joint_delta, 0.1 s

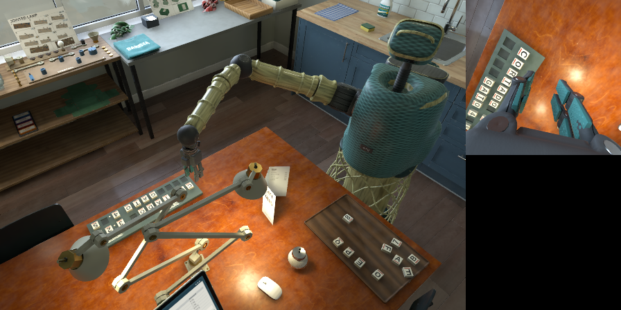R joints 121 56 52 82 -72 -81 12, 816 -516 206, 1 -1 -100, -13 99 -1, 43. Torso joints 572. Base. Camera 1390 313 1301, -50 -50 -71, -68 73 -3

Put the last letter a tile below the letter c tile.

R537517507577498475513500 T501 B500500500
